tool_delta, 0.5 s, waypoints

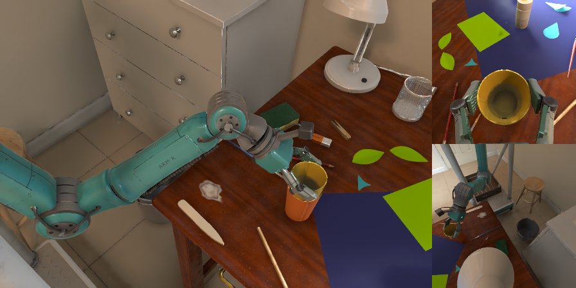R 199 651 443, 77 61 -20, -26 0 -97, 71. Camera 1534, 0 77 64, 100 0 0

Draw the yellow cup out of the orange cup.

R505500497501500499494
